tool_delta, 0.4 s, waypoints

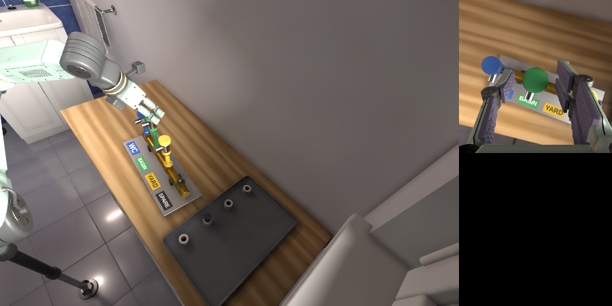R -203 455 543, 28 87 41, 83 0 -56, 56. Base. Camera 688, 8 75 65, 99 -10 0

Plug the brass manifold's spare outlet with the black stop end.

R465511462498500503490 B500500500
